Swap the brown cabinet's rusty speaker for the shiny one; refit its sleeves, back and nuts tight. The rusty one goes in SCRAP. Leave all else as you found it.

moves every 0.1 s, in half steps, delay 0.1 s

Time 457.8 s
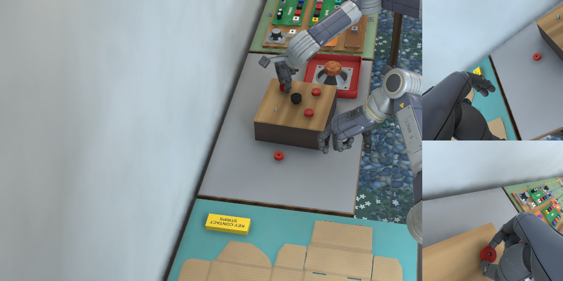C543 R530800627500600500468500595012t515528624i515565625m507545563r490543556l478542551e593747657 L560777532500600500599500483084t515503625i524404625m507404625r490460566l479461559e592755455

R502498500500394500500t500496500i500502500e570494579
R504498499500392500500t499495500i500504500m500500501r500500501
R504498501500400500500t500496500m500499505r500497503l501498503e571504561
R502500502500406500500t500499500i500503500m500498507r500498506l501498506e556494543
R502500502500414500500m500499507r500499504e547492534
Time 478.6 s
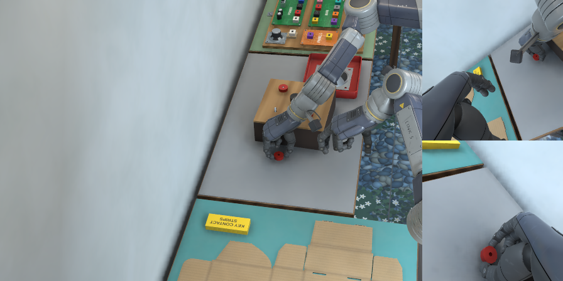C543 R521821576500600500400500492014t515526624i515567625m507543574r490541566l479539559e588755645 L560777532500600500599500483084t515503625i524404625m507404625r490460566l479461559e592755455

Rt500499500i499500500
Rt500504499i500496499m499500499r500500499
Rt500508498i501492498m500500497r500500497l500500497
R502498502t501511497i502490497l501500497
R502488502m500500497r500500497
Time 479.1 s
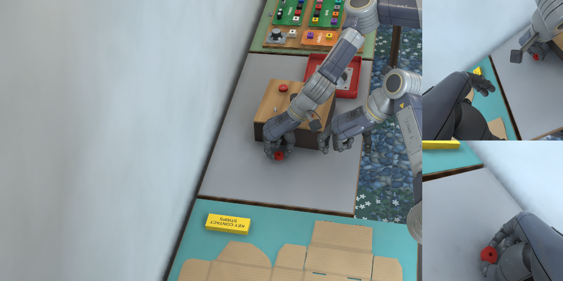C543 R521821576500600500400500492011t515528624i515565625m506543572r490541564l478539558e588755645 L560777532500600500599500483084t515503625i524404625m507404625r490460566l479461559e592755455

R502474502t501511497i502490497m500500497r500500497l501501498
R502452502m500500497l501501498
R502434502i501489497m500500497r500500497l500500498e499464508
R501426510500494500500t501510498m500500497l500500498e502462514
R502430518500484500500m500500497r500500497l500500498e510464527
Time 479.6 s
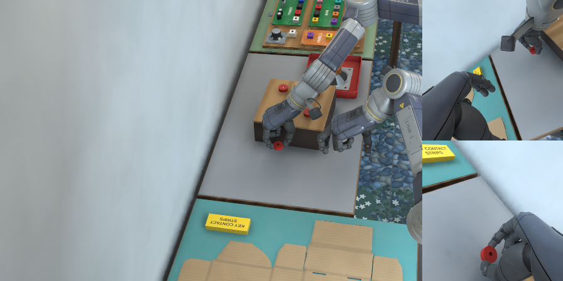C543 R521809576500600500400500491011t515528624i516565625m507544568r490540560l479540554e588750647 L560777532500600500599500483084t515503625i524404625m507404625r490460566l479461559e592755455

R503448524500460500500
R500468528500438500500m500500497r499501498l500501498
R498478533500428500500
R501482536500426500500
R501484538500428500500m500502499r500501499l500501499
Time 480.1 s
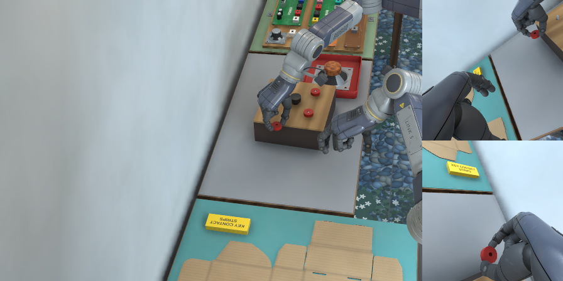C543 R521798584500600500416500445011t515528624i515564625m507544563r490541557l479541551e593747657 L560777532500600500599500483084t515503625i524404625m507404625r490460566l479461559e592755455

R501484538500428500500
R501484538500426500500e492516485
R501484538500424502500e482504472
R499484538500422502500e472492456
R499486538500424500500e463482439
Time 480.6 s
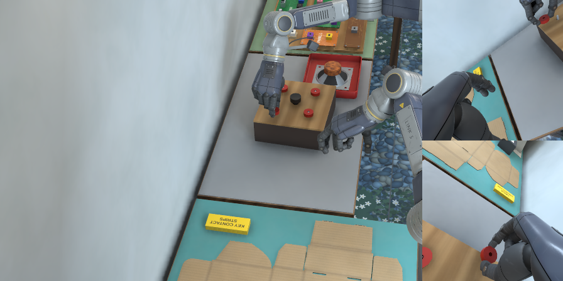C543 R520794595500600500472500404012t515528624i515564625m507545562r490542556l478542551e593753656 L560777532500600500599500483084t515503625i524404625m507404625r490460566l479461559e592755455

R501486536500430500500e464474430
R502488532502440502500e463466426
R503488524502456502500
R504492516502472500500
R503498508502486500500
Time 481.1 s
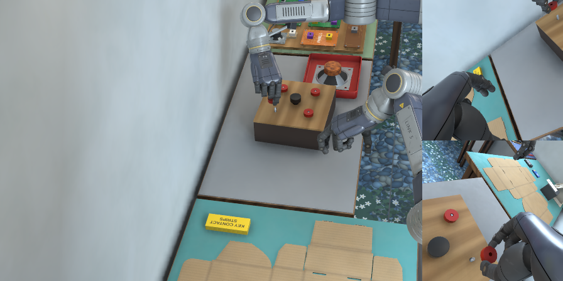C543 R520791603500600500526500403012t515528624i515564625m507545562r490542556l478542551e585746640 L560777532500600500599500483084t515503625i524404625m507404625r490460566l479461559e592755455

hold
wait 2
R504498501
hold
R506500501
hold
